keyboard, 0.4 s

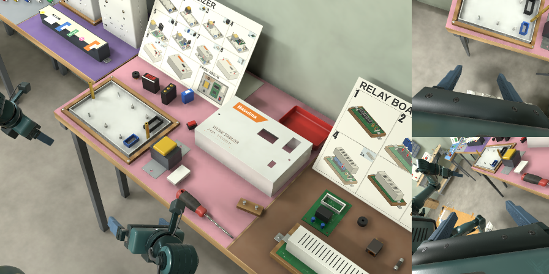R -151 992 599, -47 53 71, 86 45 24, 110. L -470 1094 953, 28 90 33, 77 0 -64, 80. Base. Camera 1214, 0 76 65, 100 0 0

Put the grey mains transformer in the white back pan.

R> a10 f46 w36 k17 e10 l3
